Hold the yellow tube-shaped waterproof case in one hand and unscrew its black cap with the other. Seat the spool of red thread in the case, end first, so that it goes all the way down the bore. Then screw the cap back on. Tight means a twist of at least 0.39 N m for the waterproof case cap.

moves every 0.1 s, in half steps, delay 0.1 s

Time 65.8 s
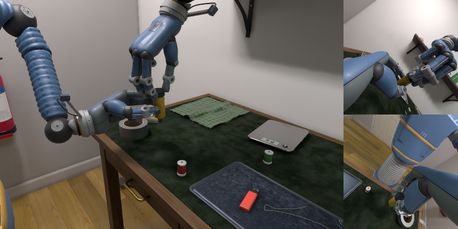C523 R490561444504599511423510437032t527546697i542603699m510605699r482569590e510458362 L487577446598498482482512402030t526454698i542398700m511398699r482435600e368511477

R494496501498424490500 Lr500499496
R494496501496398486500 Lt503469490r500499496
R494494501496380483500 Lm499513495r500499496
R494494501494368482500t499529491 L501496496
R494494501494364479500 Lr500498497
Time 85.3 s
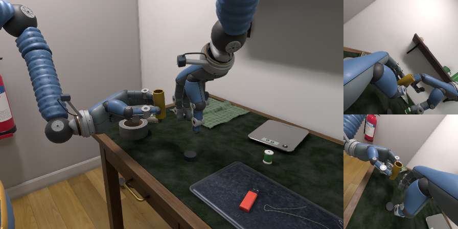C523 R516587434500600501467499594066t526529698i542621699m511621700r482565606e523436332 L487577446598498482482512402030t527454698i542399700m511399699r481431590e368511477

R509590495
R503558497
R500534497
hold
R498502499501500498500
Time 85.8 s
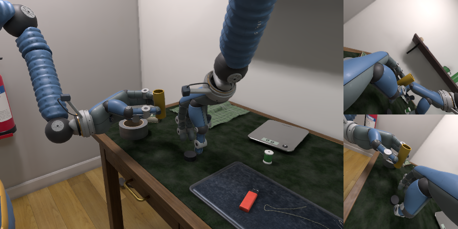C523 R518603433499600500467500595066t526529698i542621699m511621700r482565606e528451335 L487577446598498482482512402030t527454698i542399700m511399699r481431590e368511477

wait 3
R497496500
hold
hold
R494504498t500505500i500496500m500495500
R491514498
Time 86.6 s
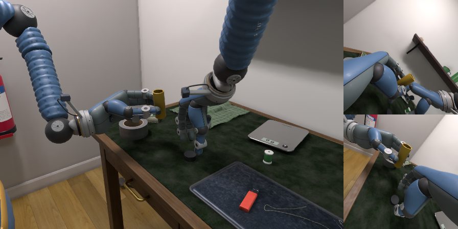C523 R518603433500600500467500594066t526529698i542621699m511620700r482565606e528452334 L487577446598498482482512402030t527454698i542399700m511399699r481431590e368511477

R488528495i500496500m500495500
R488538498t500503500i500496500m500497500
R491542498i500499500
R493536499t501512498i499495499m500494498r500500497
R497526497t500502500i500499500m500498500r500499500
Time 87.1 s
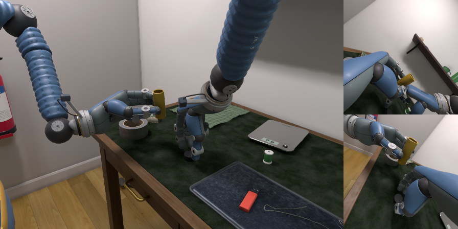C523 R516611433500600499467500594054t527535698i542615699m511614700r482565606e529458335 L487577446598498482482512402030t527454698i542399700m511399699r481431590e368511477

R497512497t501510499i499495500m500495499r500500497
Rt499495501i500501501m500503501r500500502
R497498500
hold
hold
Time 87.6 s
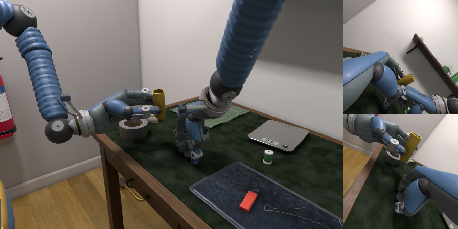C523 R516613432500600500467500594050t526538698i541613700m511613699r482565606e530462335 L487577446598498482482512402030t527454698i542399700m511399699r481431590e368511477

hold
Rt500504500i500496500m500496500
Rt500505500i500495500m500495500
Ri500495500
Rt500504500i500495500m500495500
Rt500503500i500495500m500495500
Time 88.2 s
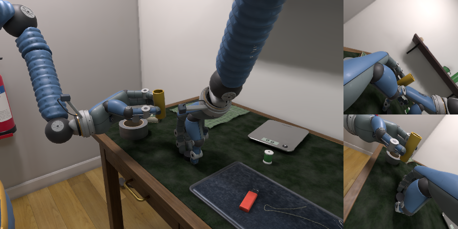C523 R516614433500600500467500594043t526541698i541609700m511609699r482565607e530462335 L487577446598498482482512402030t527454698i542399700m511399699r481431590e368511477

Rt500503500i500495500m500495500
Rt500499500i500495500m500495500
Rt500505499i500498499m500498499r500500499
Rt501517496i499493498m500494497r500500496
Rt503530492i498489496m500489495r500500495
